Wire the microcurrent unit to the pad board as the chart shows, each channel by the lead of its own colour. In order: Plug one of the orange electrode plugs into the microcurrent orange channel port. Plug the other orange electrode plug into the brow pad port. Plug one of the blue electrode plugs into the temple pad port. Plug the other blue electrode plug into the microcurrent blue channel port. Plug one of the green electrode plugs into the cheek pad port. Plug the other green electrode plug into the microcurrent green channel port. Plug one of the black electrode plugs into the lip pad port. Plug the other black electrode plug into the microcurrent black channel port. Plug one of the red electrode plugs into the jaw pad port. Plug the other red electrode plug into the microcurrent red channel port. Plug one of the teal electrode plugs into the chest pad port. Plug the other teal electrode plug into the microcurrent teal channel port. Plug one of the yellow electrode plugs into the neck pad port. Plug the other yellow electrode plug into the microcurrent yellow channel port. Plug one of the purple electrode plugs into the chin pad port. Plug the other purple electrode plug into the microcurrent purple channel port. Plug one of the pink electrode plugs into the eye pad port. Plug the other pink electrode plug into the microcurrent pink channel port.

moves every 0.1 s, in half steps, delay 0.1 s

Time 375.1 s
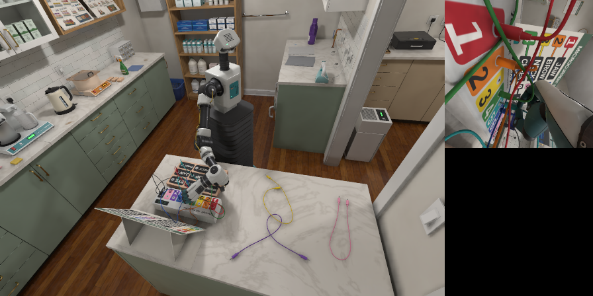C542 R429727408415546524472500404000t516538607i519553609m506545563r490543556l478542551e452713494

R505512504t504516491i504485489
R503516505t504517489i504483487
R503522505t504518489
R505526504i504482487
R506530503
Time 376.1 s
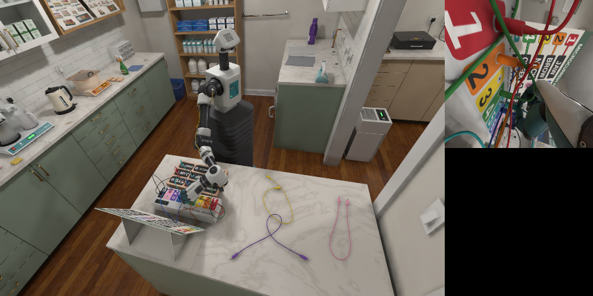C542 R428728408414546524472498404000t515539607i519554609m506545563r490543556l478542551e452713494

R514534504
hold
hold
R507532505503500494500
R504530507502498487500
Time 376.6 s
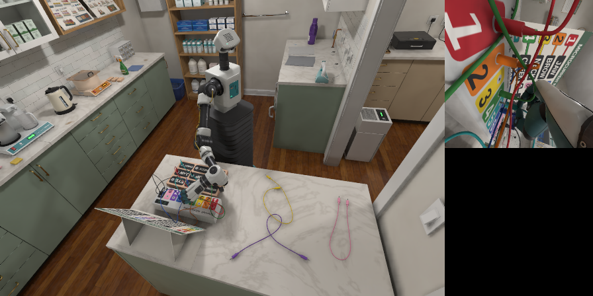C542 R428728408415547524472498404000t515539607i519554609m506545563r490543556l478542551e451713494

R500530509501498486500
R499530507501498486500
R499532507501500486500
R499530507500500484500
R500528509499500487500
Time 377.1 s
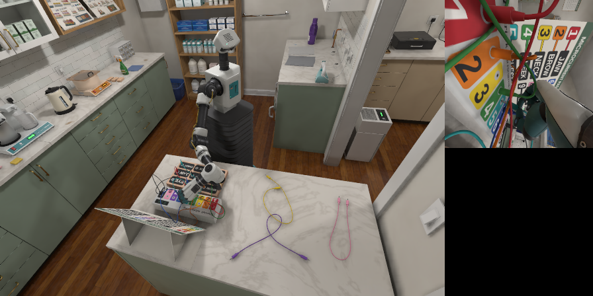C542 R424730409421556522472499404000t515539607i519554610m506545563r490543556l478542551e444713495

R502526508499498487500
hold
hold
hold
hold
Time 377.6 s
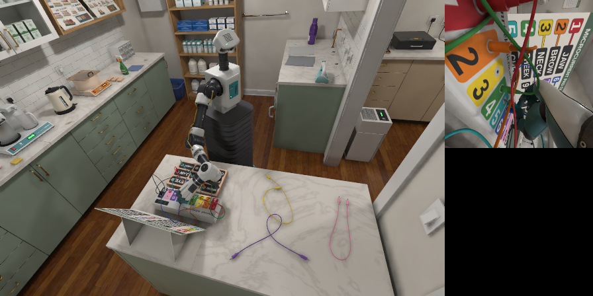C542 R423732410424561521472499404000t515539606i519554610m506545563r490543556l478542551e439712496

hold
hold
hold
R500500504500500500500
R501498502
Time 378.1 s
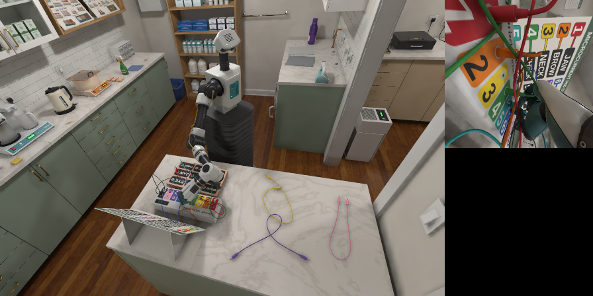C542 R425733410424562522473500404000t514539606i519554610m506545563r490543556l478542551e440713497

R501490502
R499480503
R495466503
R490458503
R485464502
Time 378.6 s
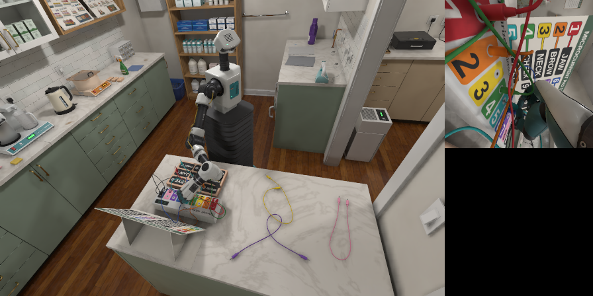C542 R424729410424561522473500404000t515539606i519553610m506545563r490543556l478542551e438711496

R482476501
R484486500
R491492500
hold
R499496503
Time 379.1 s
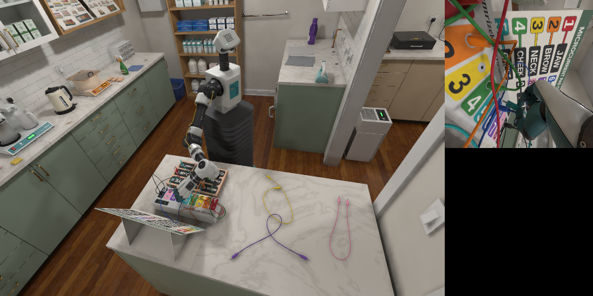C542 R421726409424561522473500404000t515539606i519553610m506545563r490543556l478542551e436709495

hold
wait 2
R504502500503500514500
R509508500508500527500t505516490i504483487
R513512499509500529500t505515491i504484488
R509508500506500519500
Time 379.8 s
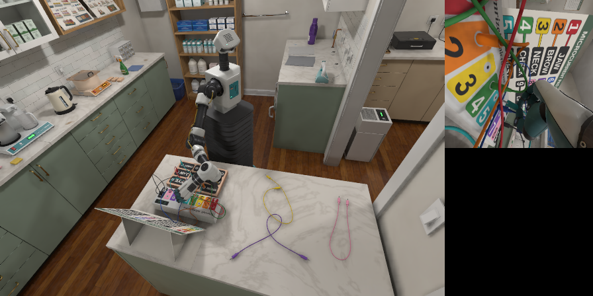C542 R422727409417550524472501404000t515539607i519553609m506545563r490543556l478542551e443712495

R502508499501500511500t504514491
R494508501i503485489
R492508502t504514492
R490508503
R495506503
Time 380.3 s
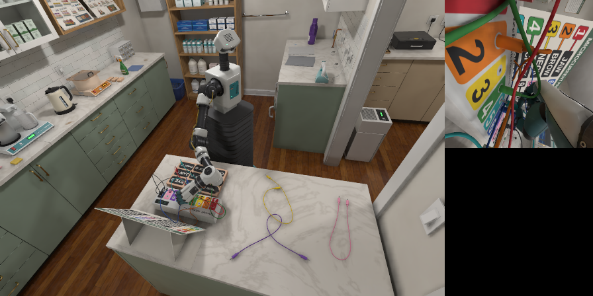C542 R421729408415546525472500404000t515539607i519553609m506545563r490543556l478542551e445713495

R498504501t504513492
R501502502
hold
hold
hold
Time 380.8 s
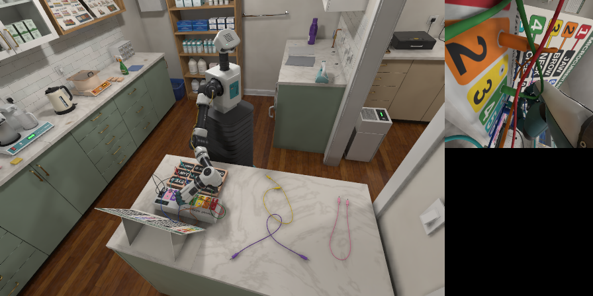C542 R420730408415547524472500404000t515539606i519553610m506545563r490543556l478542551e445713495

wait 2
R506500503
R508500502
R510500501
R510494501
R515492503
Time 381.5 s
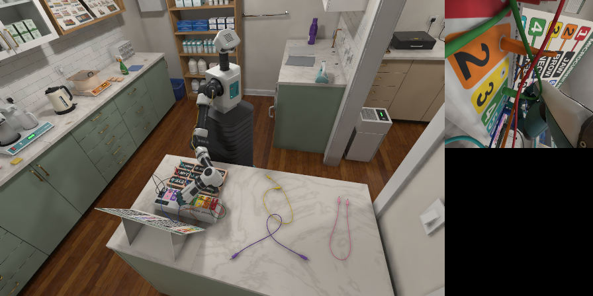C542 R422730408415547524472500404000t515539607i519553609m506545563r490543556l478542551e446713495

R521492505
R527494503
R531496503
R533500502
R531504503
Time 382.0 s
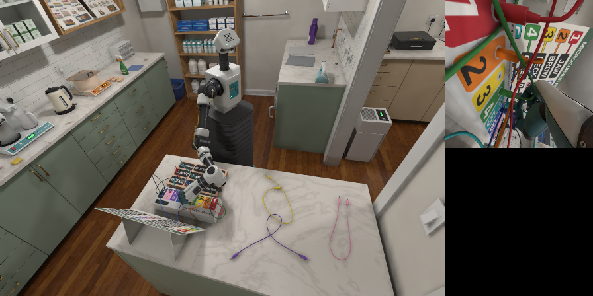C542 R427728408415546524472499404000t516538607i519553610m506545563r490543556l478542551e450713494

R524504503
hold
hold
R505498502
hold
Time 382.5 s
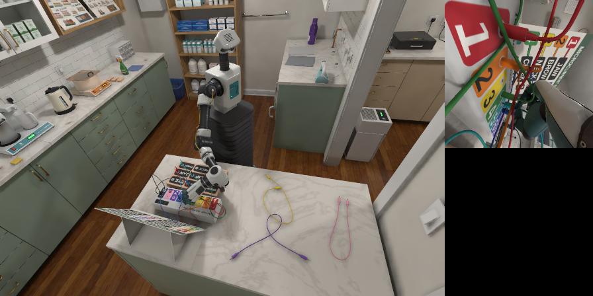C542 R429729408415546525472500404000t517538607i519553610m506545563r490543556l478542551e452714494

hold
R505500502t503516490i503483487
R505506502t503518488i504481485
R504512503
R504518503
R504520503t504518488
hold
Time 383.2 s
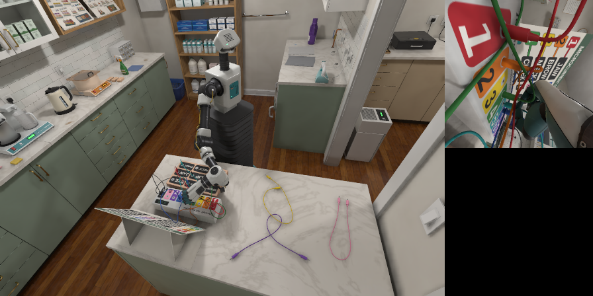C542 R429729408414546524472499404000t516539607i519553610m506545563r490543556l478542551e452714494

R505518502
R504514500
R505514502
hold
hold
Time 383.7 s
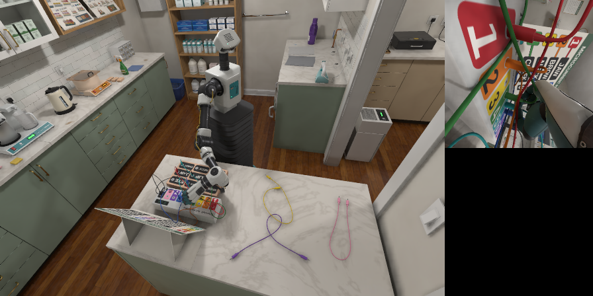C542 R429730408415546524472499404000t516539607i519553610m506545563r490543556l478542551e452714494

R504502500502500499500t504516490i504483487m500500501r499500501
R505504502t503508494i502493492m500498503r500499502l501498503
Rt502497500i500504497m500500506r500499505l501498506
R507502501t501494501i499508498m500499506r500498505l501498507
R507498501t501493501i499508500
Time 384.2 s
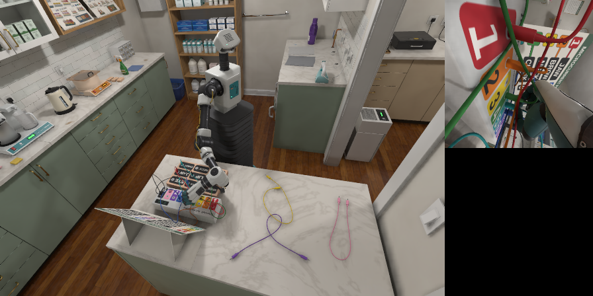C542 R429731408415546524472499404000t517536607i519557607m507544568r490542561l479540556e452714495

Rt501494501m500500502r500500502l500499503
R502492504t501498499i500502500m500500503r500500502
Rt500500499r500500502
Rt500501499i500499500m500500502r500500502
Rm500500502r500500502
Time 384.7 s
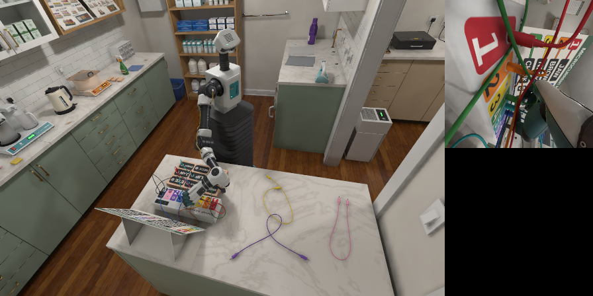C542 R430731408415546525472500404006t518532606i518562608m507543573r490541565l479539559e453714494

R499496503
Rr500499501
hold
R497496504
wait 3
R515480498
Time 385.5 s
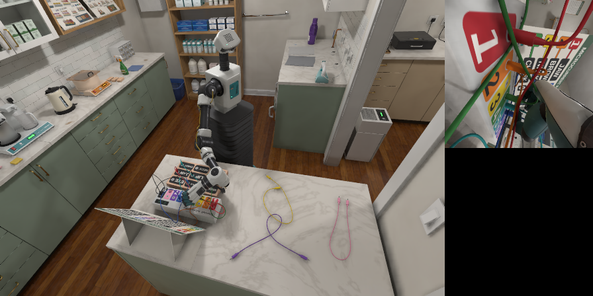C542 R430731408415546525472500404005t518532606i518562608m507543574r490540566l479539559e453714494

R533462493502498499500
R559438486503496496500
R573428483504492495500
R582430480509484491500
R581440481516476487500
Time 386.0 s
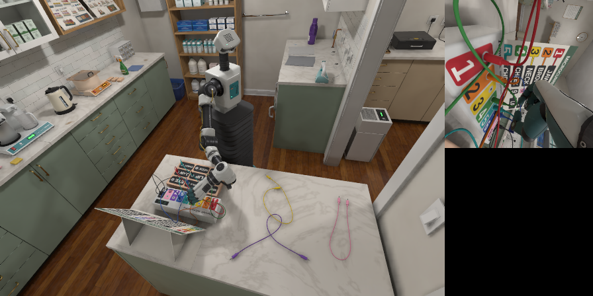C542 R445717404415549521479505402005t518532606i518562608m507543574r490540566l479539559e463710490

R575452483520470482500
R567462488523468483500
R560472492523470483500
R554480495524470485500
R554488498524470485500
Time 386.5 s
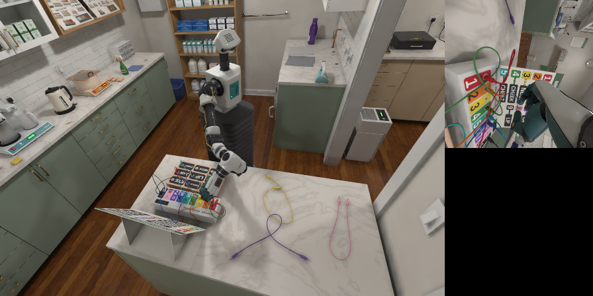C542 R459711400418556511503523403005t518532606i518562608m507543574r490540566l479539559e472705487

R552494499525470486500
R551500501525470486500
R552504503525470486500
R552510508524468485500
R555512508524468485500
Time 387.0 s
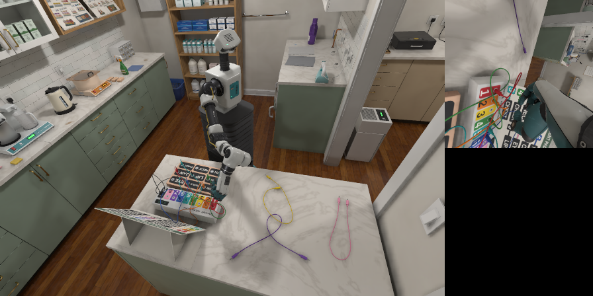C542 R473713400424564502533542415005t518532606i518562608m507543574r490540566l479539559e477702486

R557514512524468485500
R560516513522468486500
R562516516522468486500
R563516518520468487500
R563518520520466487500
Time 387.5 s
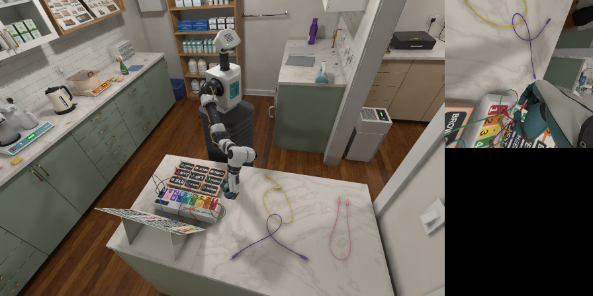C542 R486718402431572496556550434005t518532606i518562608m507543574r490540566l479539559e481700486

R565520523519466485500
R566518525519466485500
R567518527518466483500
R568518529516466484500
R570518532516466484500
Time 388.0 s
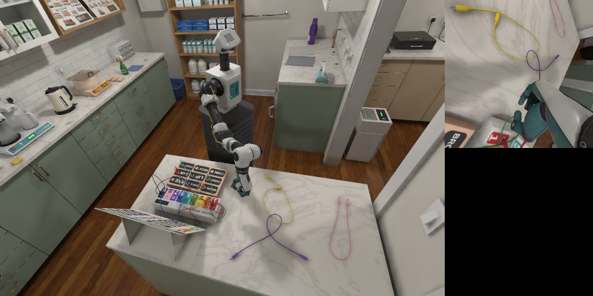C542 R502723407442581489577550461005t518532606i518562608m507543574r490540566l479539559e486700487

R569518535516466484500
R570518537516464484500
R567518538516464484500
R568518540516464484500
R564520542514466483500
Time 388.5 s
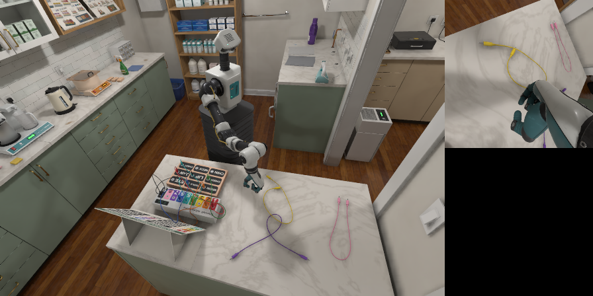C542 R521730416458589486591542495005t518532606i518562608m507543574r490540566l479539559e490701490

R565520544514466483500
R563520548515466482500
R562518550515466482500
R559518549514466481500
R559520552515466478500
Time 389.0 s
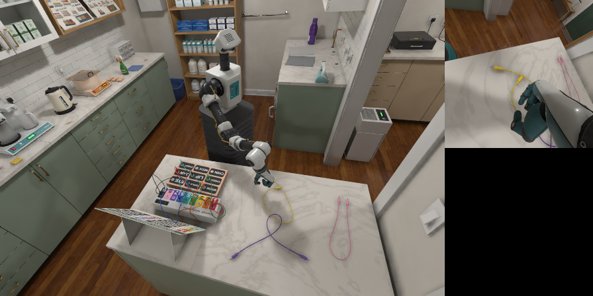C542 R536735427475596487593528526005t518532606i518562608m507543574r490540566l479539559e494703492

R555520554515468478500
R552522558516468480500
R551522559516468480500
R548522558515470478500
R537518550514476481500
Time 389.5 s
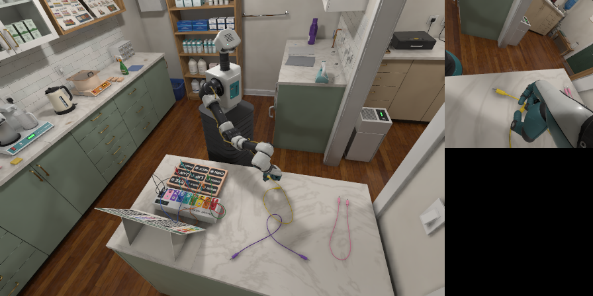C542 R548741439492600495586509550005t518532606i518562608m507543574r490540566l479539559e496705495

R527514540512482484500
R515506526509488491500
R509502516
R505498509501498497500
hold
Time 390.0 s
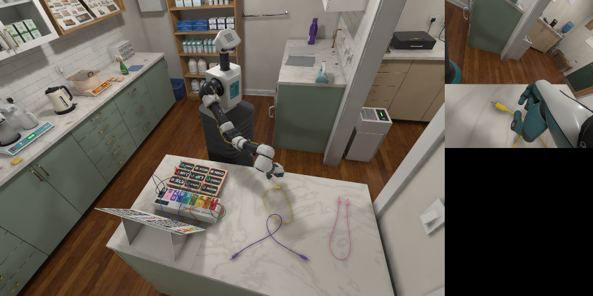C542 R553743445500600500581499558005t518532606i518562608m507543574r490540566l479539559e496706496

hold
hold
R491512512498492501500
R486530519498486501500
R488542520
R495538512500494500500
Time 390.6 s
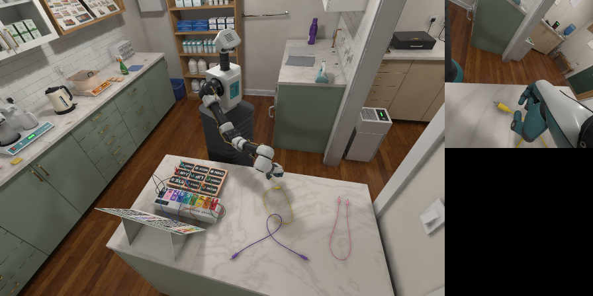C542 R551747447500600500578500562005t518532606i518562608m507543574r490540566l479539559e495709498

R498524505
R499508503
hold
hold
R499498503
R501504502
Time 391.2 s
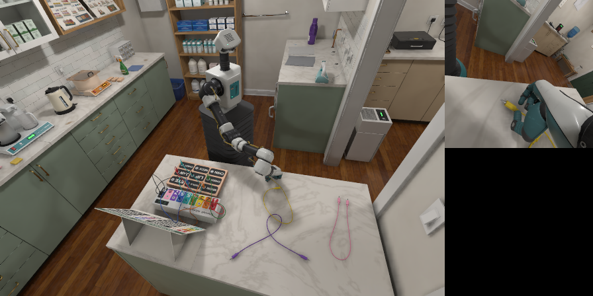C542 R551752448500600500577500563005t518532606i518562608m507543574r490540566l479539559e495709498

R501508502
R502510504
R500510504
R500510504
R499508503
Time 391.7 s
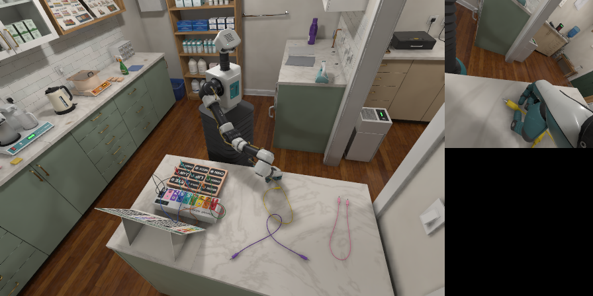C542 R551755448500600500577500564005t518532606i518561607m507543574r490540566l479539559e496709498

R499496503
hold
Ri500501501
R499496503
hold
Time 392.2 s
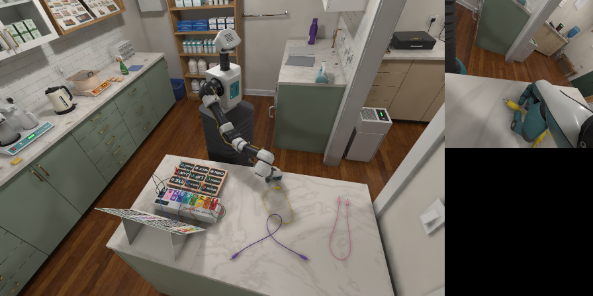C542 R551754448500600500577500563005t518532606i518561608m507543574r490540566l479539559e496709498

hold
hold
Rt500503500i500497500
Rt500505500i500495500
hold
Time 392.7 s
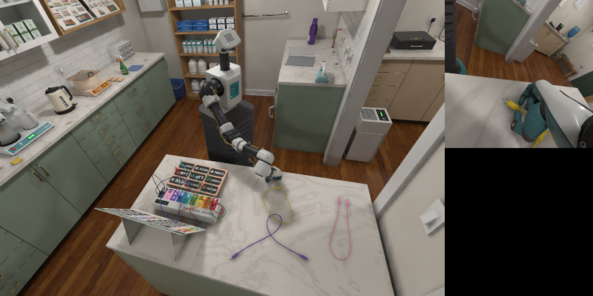C542 R551754448500600500577500563003t518534606i518560608m507543574r490540566l479539559e496709498

Ri501495500
Ri501495500
Rt500498500i500499500
R499498503t500501498i500497498m500500499r500500499l500500499
Rt501507495i501494495m500500497r500500497l501500498
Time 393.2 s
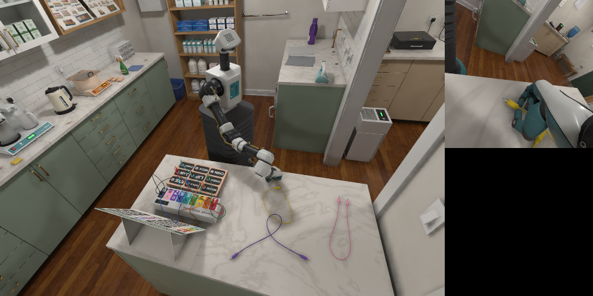C542 R551754448500600500577500563000t518535606i519555608m507543574r490540566l479539559e496709498

R499498503t501511494i502490494l501500497
R499498503i502492495m500500497r500500497
Rt501510495i502490495m500500497r500500497l501500497
R499500503m500500497r500500497
Rm500500497r500500497l500501498
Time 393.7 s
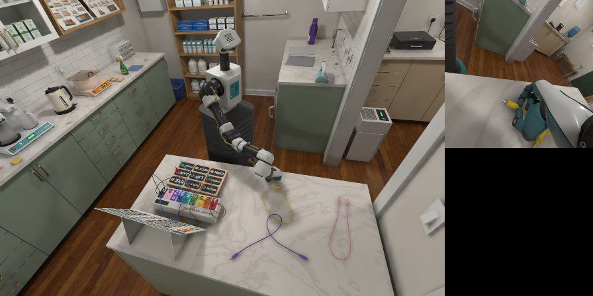C542 R551755448500600500577500563000t517538604i519553606m507543569r490540561l479539555e496709498

Rt502510495m500500497r500501497l500500498
hold
Ri502490495m500500497r500501498l500501498
hold
hold
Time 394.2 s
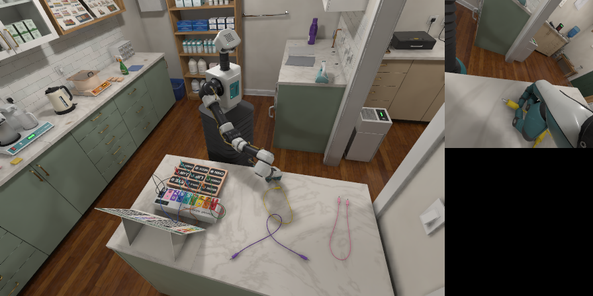C542 R551755448500600500577500563000t517538605i519553606m507543565r490541558l479540552e496709498

R499478503t502511495m500501499r499501499l500501499
R498456501
R492428493499496494500
R481414486498492485500i503489493m500501499r500501499l500501499
R469410476495488475500
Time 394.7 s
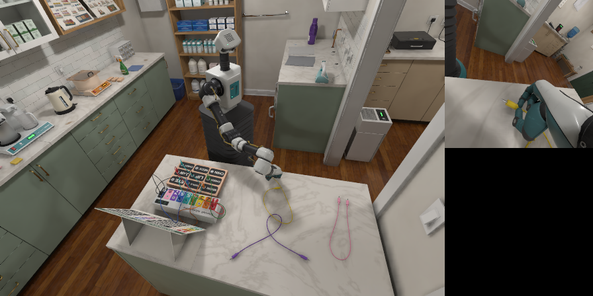C542 R550746447502600500576498565000t517538605i519553607m507544563r490542556l478541551e493708496

R461412471493486470500
R459412472492484468500
R461408476489482467500
R464402481489482467500
R467400486487482468500
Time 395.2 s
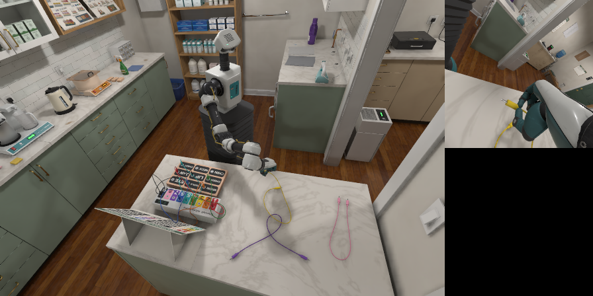C542 R542725440527596495566486574000t517538605i519553607m507545562r490543556l478542550e479704488

R470396491485482469500
R471394498483482468500
R474390503481482469500
R476390506482484471500
R479388512482484471500
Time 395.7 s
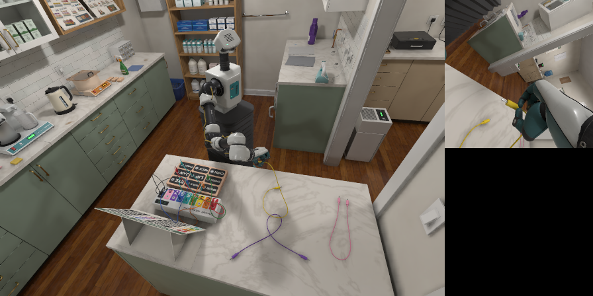C542 R536698438554583487548482586000t517538605i519553607m507545562r490543556l478542550e467697482

R481392515483486473500
R486412517486488478500
R492440514490492485500
R498468508
hold
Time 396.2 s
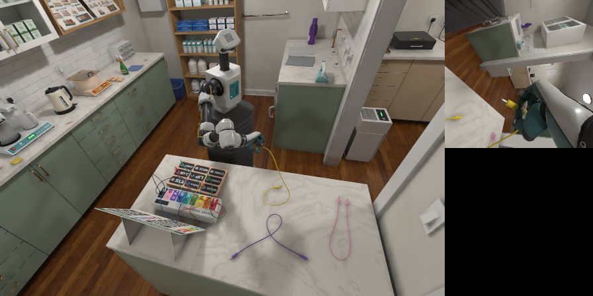C542 R533680440567572484538485591000t517538605i519553607m507545562r490543556l478542550e461691479

hold
hold
hold
hold
R500496504
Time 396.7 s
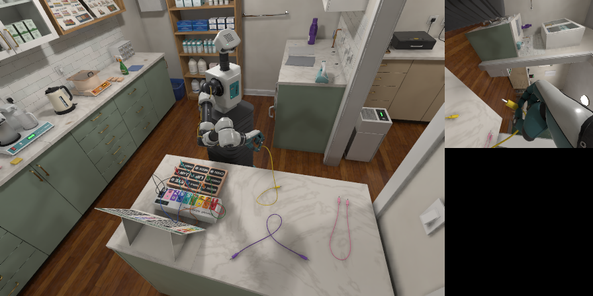C542 R533679440567572485538484591000t517538605i519553607m507545562r490543556l478542550e461691479

hold
B503501495
B509503482
B518506464
B527509448
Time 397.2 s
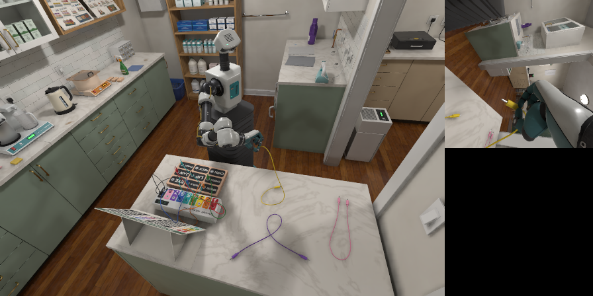C542 R528679437566572481542484589000t517538605i519553607m507545562r490543556l478542550e459691479

B533511437
B536511432
B536511432
B532510437
B525508450
